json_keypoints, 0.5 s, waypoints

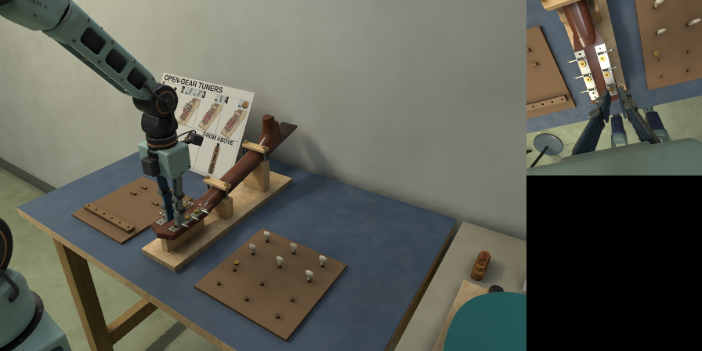R 436 91 120, 2 0 -100, 11 -99 0, 19. Base. Camera -5 -602 672, 64 59 -50, 67 -74 -2
{"arm": {"points": [433.6, 91.0, 240.5, 433.4, 110.5, 120.5, 437.7, 72.3, 120.4]}, "base": [0.0, 0.0, 0.000]}

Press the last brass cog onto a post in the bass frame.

{"arm": {"points": [475.9, 1.8, 215.3, 468.5, 19.8, 95.3, 484.1, -15.5, 95.3]}, "base": [0.0, 0.1, 0.000]}
